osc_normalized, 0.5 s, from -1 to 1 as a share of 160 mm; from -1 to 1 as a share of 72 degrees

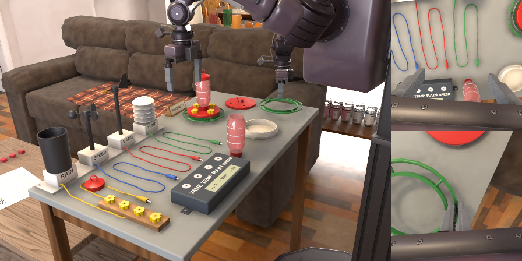R 445 -329 45, 0 0 -100, 54 -84 0, 5. L 472 197 233, 0 0 -100, 0 -100 0, 110. Base. Camera -325 987 577, 63 -66 -41, -73 -68 -4

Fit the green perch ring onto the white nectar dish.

[-0.125, 0.654, 0.128, -0.003, 0.000, 0.000, 1.00, 0.000, 0.003, 0.000, 0.000, 0.000, 0.000, -1.00, 0.000, 0.000, 0.000]
